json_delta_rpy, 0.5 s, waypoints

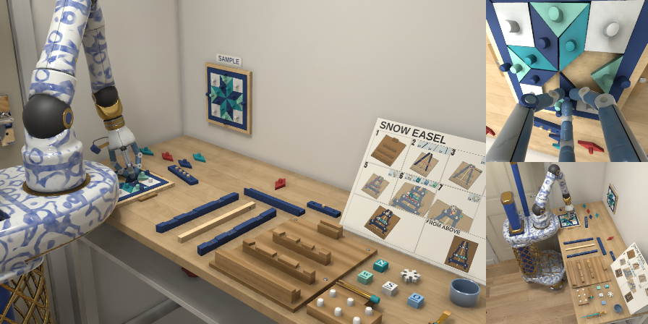R 370 140 31, 14 -20 -97, 47 88 -11, 11, tips 0 -13 147, 11 7 146, -13 7 147. Base. Camera -521 -1190 696, 67 64 -37, 69 -72 0

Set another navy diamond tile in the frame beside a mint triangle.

{"arm": {"position": {"x": 18.5, "y": -1.0, "z": 32.3}, "rotation": {"roll": 0.5, "pitch": 0.5, "yaw": 3.5}, "grip": 0.24, "thumb": {"thumb_x": 0.0, "thumb_y": -10.7, "thumb_z": -0.9}, "index": {"index_x": 11.7, "index_y": 6.5, "index_z": 0.7}, "middle": {"middle_x": -8.4, "middle_y": 4.3, "middle_z": -1.1}}, "base": {"forward": 0.1, "left": 0.1, "turn_left": 0.0}}
